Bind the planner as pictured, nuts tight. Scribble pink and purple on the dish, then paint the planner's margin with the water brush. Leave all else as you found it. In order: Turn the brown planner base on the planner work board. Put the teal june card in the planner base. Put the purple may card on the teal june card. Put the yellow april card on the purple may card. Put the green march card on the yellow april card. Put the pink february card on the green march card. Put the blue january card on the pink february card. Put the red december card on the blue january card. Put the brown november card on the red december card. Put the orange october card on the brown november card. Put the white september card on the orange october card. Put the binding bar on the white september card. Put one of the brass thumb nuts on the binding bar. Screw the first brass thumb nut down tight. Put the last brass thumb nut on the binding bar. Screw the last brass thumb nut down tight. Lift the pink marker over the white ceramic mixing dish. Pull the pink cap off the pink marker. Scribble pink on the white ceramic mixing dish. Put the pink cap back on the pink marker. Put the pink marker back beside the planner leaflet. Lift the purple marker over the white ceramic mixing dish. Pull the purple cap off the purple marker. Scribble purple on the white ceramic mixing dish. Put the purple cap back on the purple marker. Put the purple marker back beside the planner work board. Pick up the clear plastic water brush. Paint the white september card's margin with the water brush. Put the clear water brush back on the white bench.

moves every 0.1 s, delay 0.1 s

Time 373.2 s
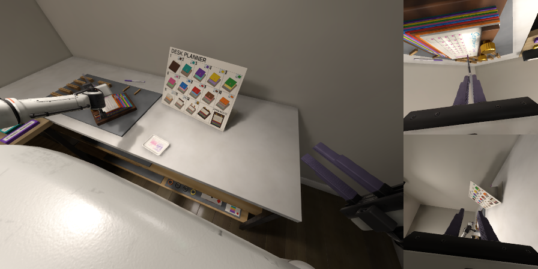C551 R567574297447500585500600500040e626537179 L360601407442531575421501439011e377546293 E524552

L510502507
L510502508
L510502508499501499500
L510502507
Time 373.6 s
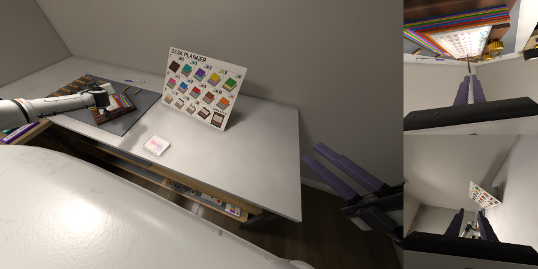C551 R567574297447500585500600500040e626537179 L364601410441530575421500438011e380550295 E524552

L511502507
L510502507
L506501505
hold
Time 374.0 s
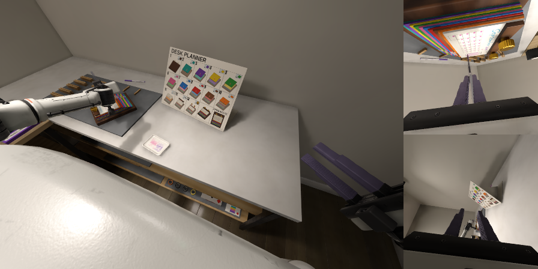C551 R567574297447500585500600500040e626537179 L368601412442531575421500439011e382552297 E524552

L499501503
L497502504
L494502501
L492502496
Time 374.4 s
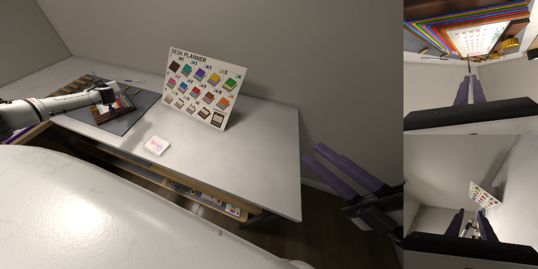C551 R567574297447500585500600500040e626537179 L367601413442531575421500439011e382552297 E524552

L491502493
L491502493
L492502494
L491502494
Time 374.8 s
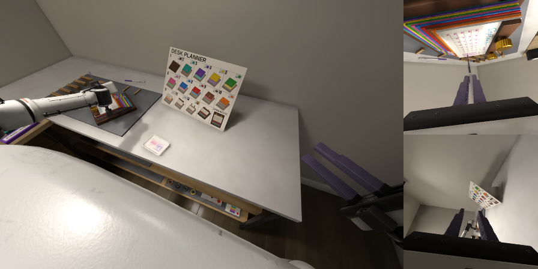C551 R567574297447500585500600500040e626537179 L364601411442531576421501439011e380550295 E524552

L491502494
L492502494
L492502494
L493502495
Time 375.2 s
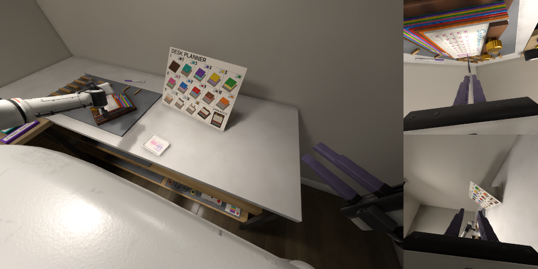C551 R567574297447500585500600500040e626537179 L361601408442530576421501439011e378547293 E524552

L496501497
L498500500
L497501502
L497502504
